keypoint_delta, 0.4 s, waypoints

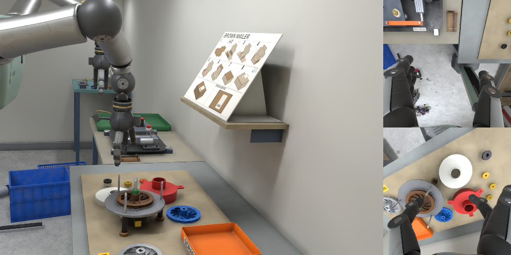R -196 385 1152, 1 100 0, 3 0 100, 93, tips 0 -58 145, 23 103 129, 0 52 147, -23 103 129. L -377 249 1629, 0 100 0, 24 0 -97, 126, tips 0 76 145, 23 -74 147, 0 -74 147, -23 -74 147. Base. Camera 572, 2 23 97, 100 -8 0

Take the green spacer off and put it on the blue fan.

R553482412511499521487500475t500512500i500499500m500488500r500500500 L500500499501500500501499500 B500500500
